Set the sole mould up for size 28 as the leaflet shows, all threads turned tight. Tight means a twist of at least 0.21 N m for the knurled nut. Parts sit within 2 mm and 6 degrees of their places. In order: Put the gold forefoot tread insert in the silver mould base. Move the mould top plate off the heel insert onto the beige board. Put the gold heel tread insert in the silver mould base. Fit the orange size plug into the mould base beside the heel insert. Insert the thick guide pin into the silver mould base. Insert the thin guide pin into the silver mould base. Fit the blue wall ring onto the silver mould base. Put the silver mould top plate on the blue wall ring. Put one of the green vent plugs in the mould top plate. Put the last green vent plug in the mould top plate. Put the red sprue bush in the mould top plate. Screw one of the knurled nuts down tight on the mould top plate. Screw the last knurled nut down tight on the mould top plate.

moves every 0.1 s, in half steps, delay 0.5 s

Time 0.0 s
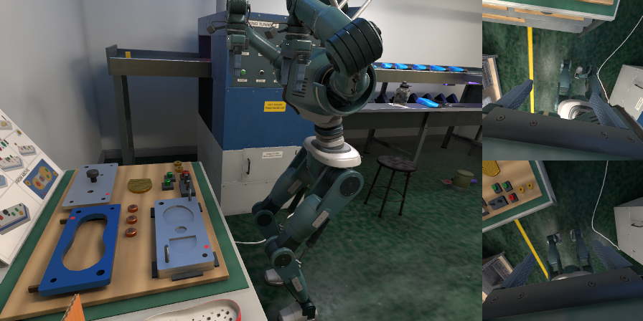C524 R495530509500600499481501598110e494488583 L539533461500600500481501598110e554502392

hold
B501501502
B503505506
B506510513
B509515520
B512519526
B514524532
B516528537
B518531541
B519533545
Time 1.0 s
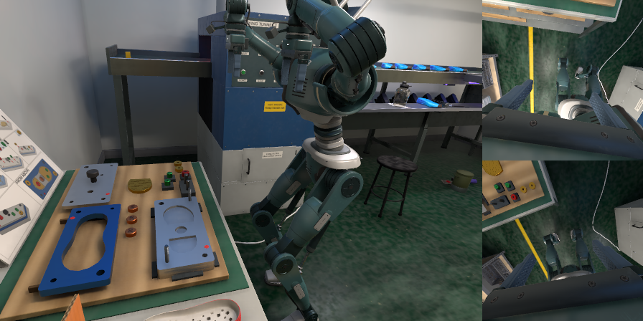C524 R495530504500600499479501598110e490488576 L539532457500600499479501598110e557501387

B520536548
B521538551
B522539552
B522539552
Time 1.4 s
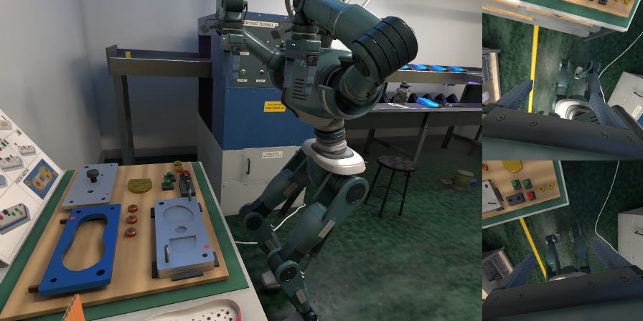C524 R492530483500600499469501595110e480488553 L541532441500600499469501595110e567501372

B522538551
B521537550
B521536548
B519534545
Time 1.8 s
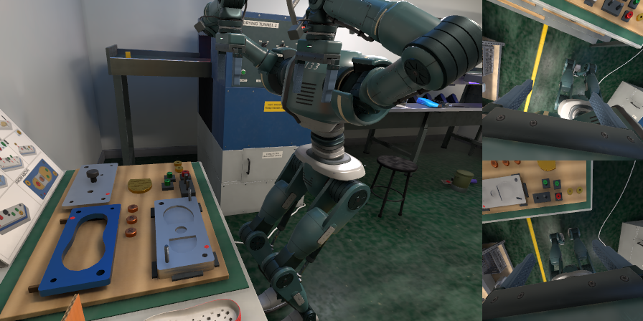C524 R493530453500600499456501590110e471488520 L548532418500600500456501590110e584501354

B518531541
B516527536
B514523531
B511519526
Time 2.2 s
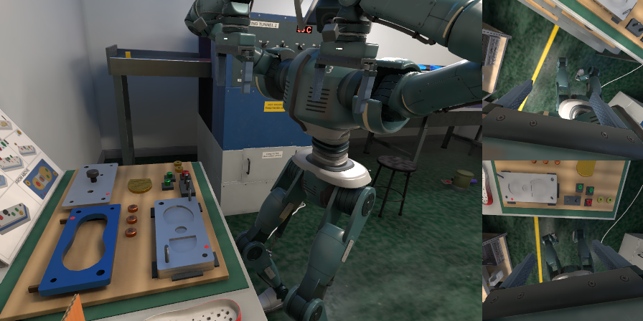C524 R499530422500600499443501582110e466488485 L558533396501600500443501582110e603502338

B508514520
B505509513
B503504506
hold
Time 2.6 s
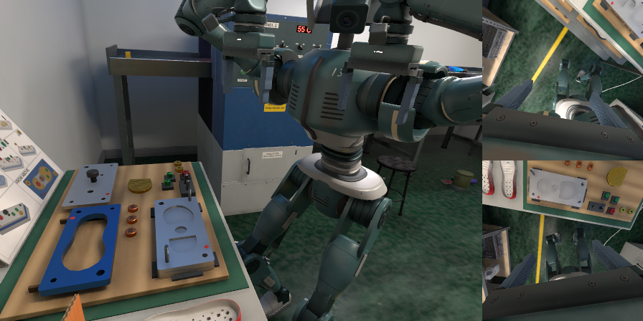C524 R506530399500600499433501575110e466488459 L568533380501600500433500574110e618502329

hold
hold
hold
hold
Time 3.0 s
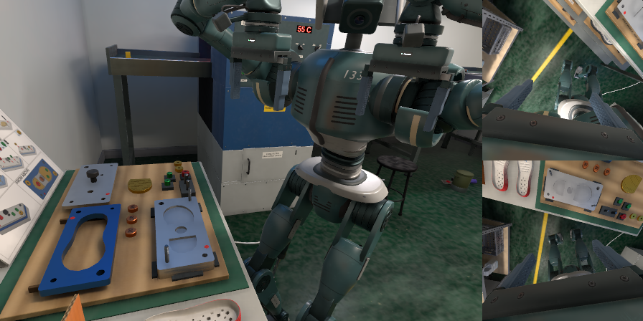C524 R511530389500600499429501571110e467488450 L573533374501600500429500571110e625502326

hold
hold
E488499
E462497
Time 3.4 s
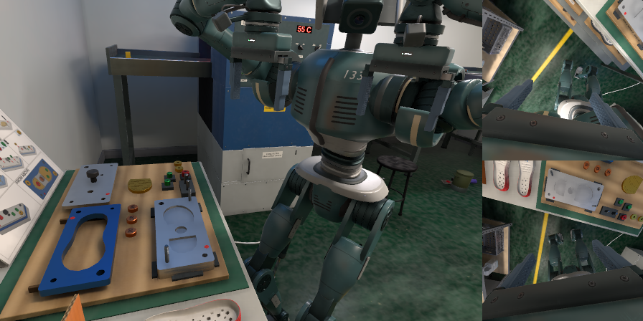C524 R510530389500600499429501571110e467488450 L573533374501600500429501571110e625502326

E428495
E401493
E388493
E396493
E421495
hold
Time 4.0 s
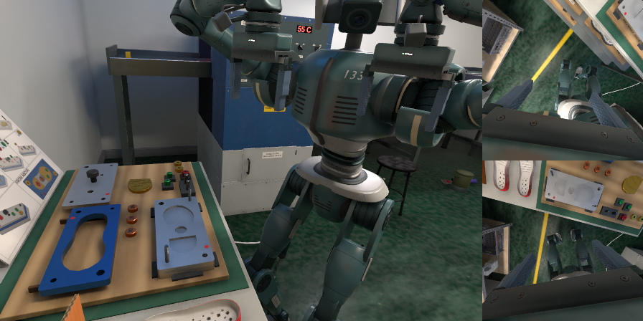C524 R510530389500600499429501571110e467488450 L573533374501600500429501571110e625502326

hold
hold
hold
hold
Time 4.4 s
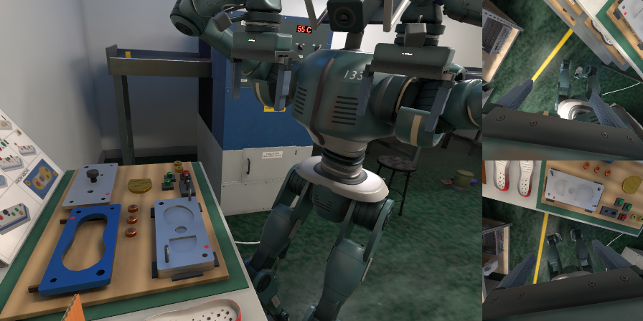C524 R510530389500600499429501571110e467488450 L573533374501600500429501571110e625502326

hold
hold
hold
R498502499500504500500
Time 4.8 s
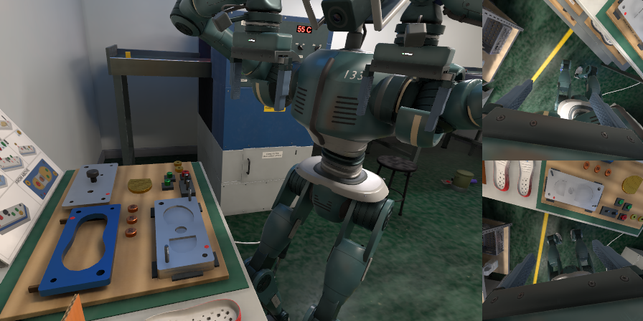C524 R510530389500600499429501571110e467488450 L573533374501600500429501571110e625502326

R492502497498510499500
R485504497498518496500e488516506
R479508495496528495500e483524507
R473512493497536493500e479528509
R467514494496544492500e478530514
R460518494497552490500e474538519
R453524493498558489500e473544520
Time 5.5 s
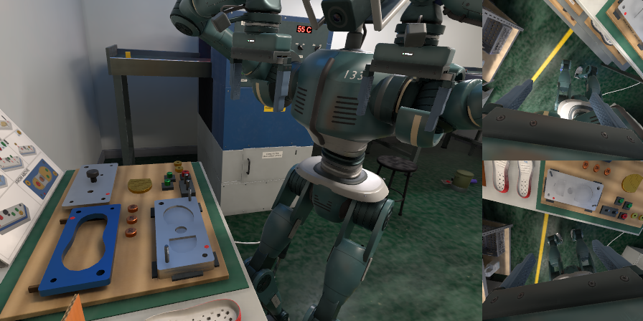C524 R509530389501600498433502574110e466490450 L573533374501600500429501571110e625502326

R447528494498566489500e473546525
R442532498499574487500e472550529
R437536502500580486500e472558532
R430542504502584487500e476558534
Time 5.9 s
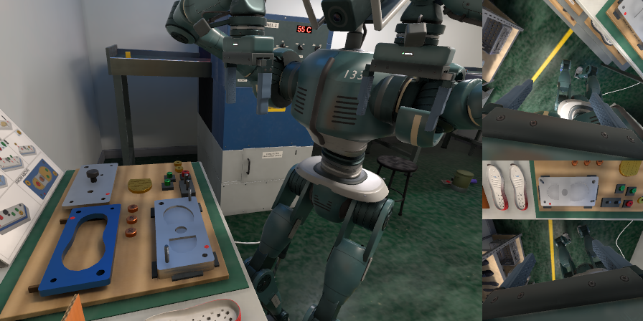C524 R503533387506600495458507590110e461496453 L573533374501600500429501571110e625502325

R427550509505588486500e479556539
R425554515508592486500e482554546
R422558523508594486500e485556548
R420560529509596487500e488558551
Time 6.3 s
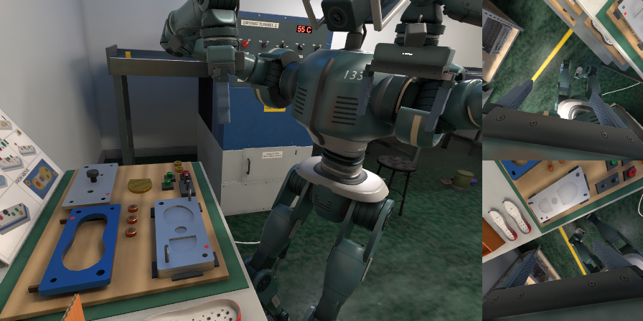C524 R491539386512599490508509599110e455507459 L573532374501600500429500571110e625501326

R422564537512598487500e493552551
R423566546514598488500e496548554 Le500500500
R427566551514596490500e500544554
R430566556515592493500e504540557
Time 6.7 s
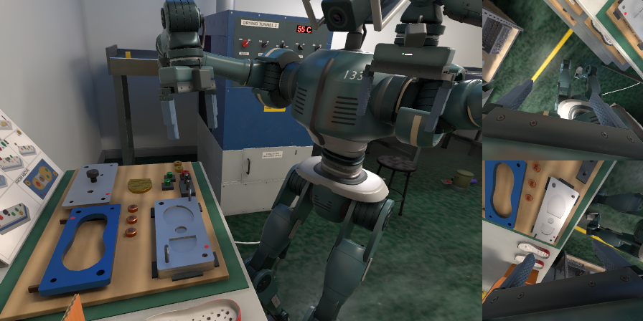C524 R475550389514598485569501573110e451520469 L573533374501600500429500571110e625502326

R434564561515590496500e506536556
R439560565515586496500e508530550
R445556566514580498500e510522549
R451550566514574500500e510518544
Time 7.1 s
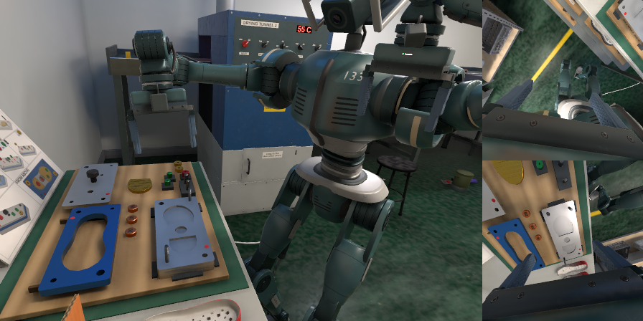C524 R458564397513598484599489509110e450530480 L573532374501600500429500571110e625501326

R456544562513568502500e511516540
R463538559512560504500e510510534
R469532554510552503500e509510529
R475526546508544503500e509508526
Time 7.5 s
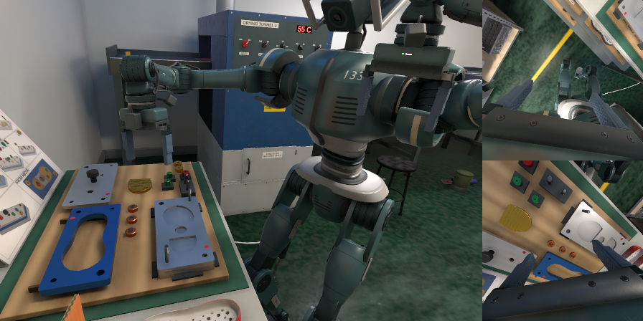C524 R444577411508599488583487445110e452537492 L573532374501600500429500571110e625501326

R479522539508534503500e508504523
R486514530505526503500e505502513
R492508519503516502500
R496504509502508501500
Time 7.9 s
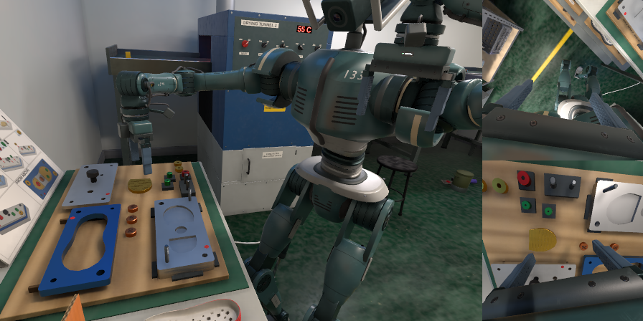C524 R435586424502600495548494412110e454540500 L573533374501600500429501571110e625502326

R498502503
hold
hold
R501510498500500500483
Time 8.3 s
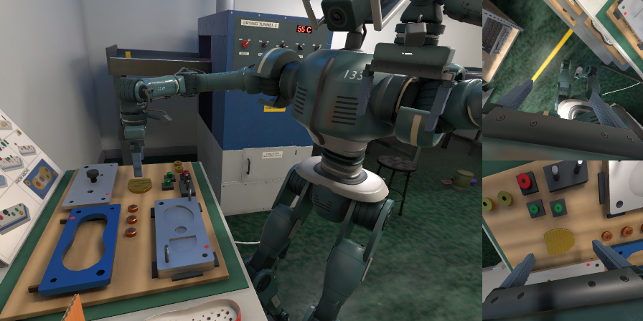C524 R431591431500600499525499403110e456540504 L573532374501600500429501571110e625501326

R500520500
R500530500501498498500
R500534500
R500530500
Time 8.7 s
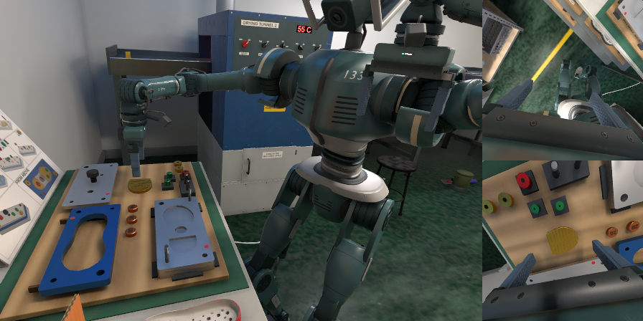C524 R431591432500600499523499403110e456540504 L573533374501600500429501571110e625501326

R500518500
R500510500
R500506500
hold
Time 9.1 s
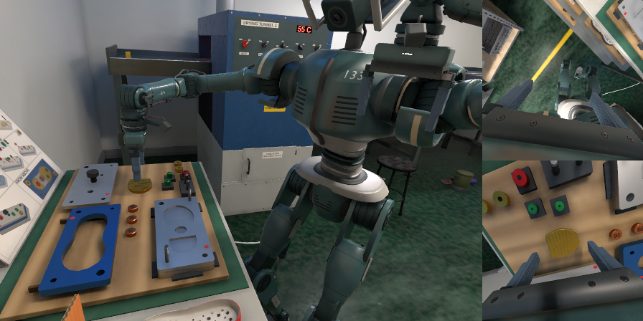C524 R431597432500600500524500403093e456542503 L573533374501600500429501571110e625501326

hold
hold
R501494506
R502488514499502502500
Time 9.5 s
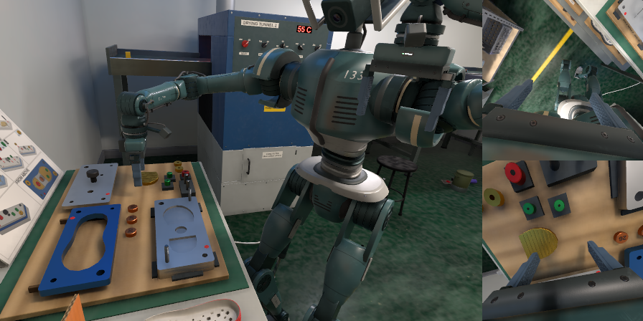C524 R431600432500600500524500403093e456543503 L573533374501600500429501571110e625501326

R502488531
R503492547500504500500
R503498551500504500500
R501500543
R501506523500502500500
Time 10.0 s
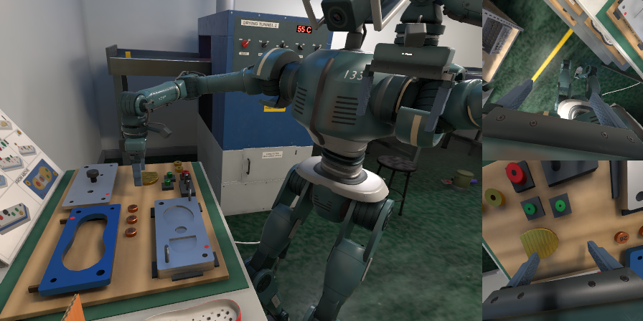C524 R431598434500600499523499403093e456542505 L573533374501600500429501571110e625501326

R500510507
R502510501
R500506500
R500504500
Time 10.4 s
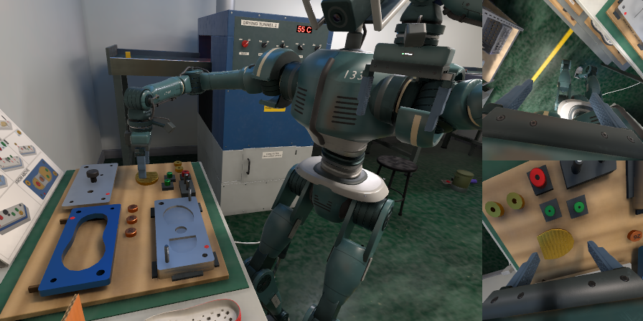C524 R431598443499600499521499402093e460539514 L573533374501600500429501571110e625502326

hold
hold
hold
R500514500498500499500
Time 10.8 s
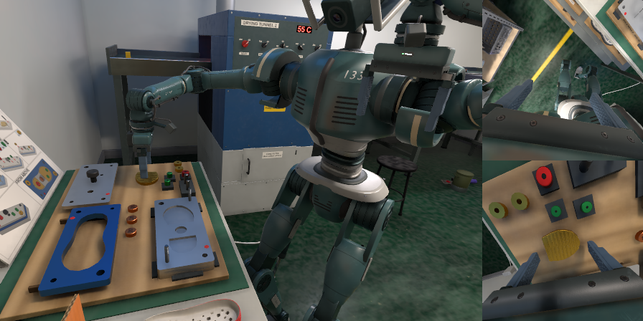C524 R432599444499600499520499402093e460539514 L573533374501600500429501571110e625501326

R500526500
R500530500
R500524500
R500516500
R500508500
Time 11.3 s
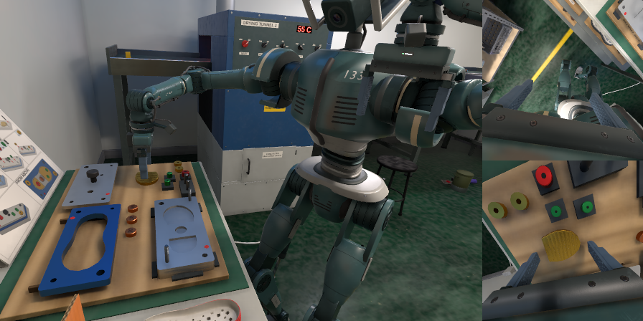C524 R432600444499600499520499402093e460539514 L573533374501600500429501571110e625501326

hold
hold
R500500500500500500460
R500500500500500500460
